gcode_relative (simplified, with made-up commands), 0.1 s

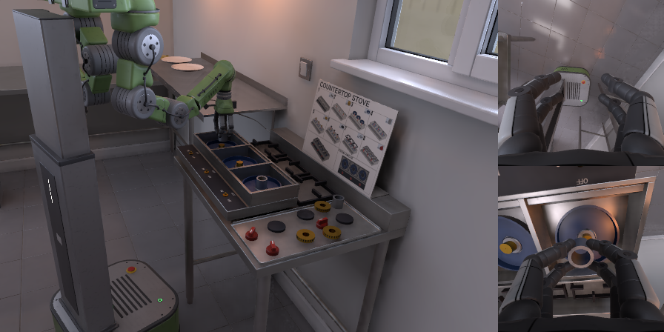R 487 -115 125, 0 -1 -100, 37 93 -1, 15, tips 19 -15 145, 18 16 146, -18 15 145, -18 -15 146. L 91 454 121, 0 0 -100, 100 6 0, 60, tips 18 38 147, 18 -38 146, -18 -38 146, -18 38 146. Base. Camera -521 -1318 728, 63 65 -43, 73 -68 5

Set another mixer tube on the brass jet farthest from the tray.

T1 G91 G1 X0.3 Y1.7 Z-5.0 A0.0 B0.0 C0.0 S0.0
T2 G91 G1 X0.0 Y0.0 Z0.0 A0.0 B0.0 C0.0 S60.0
